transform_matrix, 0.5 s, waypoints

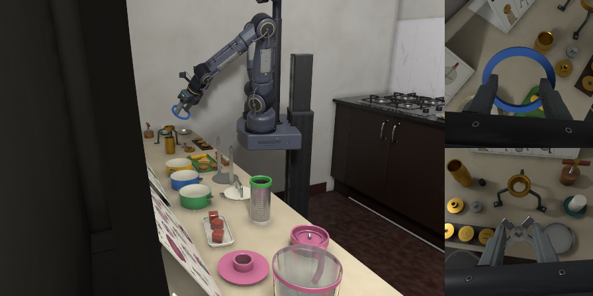R 431 -242 258, 53 37 -76, 57 -82 0, 33. L 436 242 268, 52 -36 -78, -58 -81 -1, 53. Base. Camera 209 1755 572, 3 -95 -31, -100 -2 -3
right matrix: 0.626 0.573 0.529 0.431 0.436 -0.820 0.371 -0.242 0.646 -0.001 -0.763 0.258; gripper: 0.033
left matrix: 0.630 -0.581 0.515 0.436 -0.454 -0.814 -0.362 0.242 0.630 -0.006 -0.777 0.268; gripper: 0.053
base: 0.000 0.000 0.000

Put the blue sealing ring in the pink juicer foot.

right matrix: 0.626 0.573 0.530 0.431 0.436 -0.820 0.371 -0.242 0.647 -0.001 -0.763 0.257; gripper: 0.026
left matrix: 0.626 -0.576 0.526 0.432 -0.442 -0.818 -0.368 0.242 0.642 -0.002 -0.767 0.272; gripper: 0.057
